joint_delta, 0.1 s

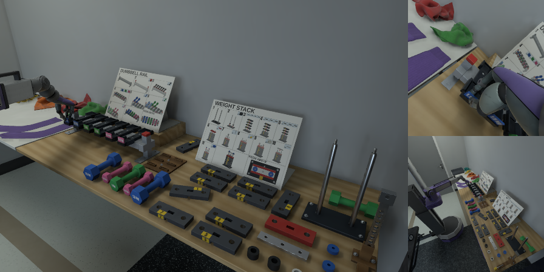R joints -22 86 137 -17 -55 28, 723 245 117, -4 -3 -100, 100 -1 -4, 0, tips 15 39 122, 24 54 121, 5 52 123, -8 29 64, -17 31 57. Torso joints 621. Base. Camera -129 -1003 630, 81 41 -41, 46 -89 2

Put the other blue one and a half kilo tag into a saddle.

R500499501500500500500t499499500i500501500r500500499l501500501 B500500500
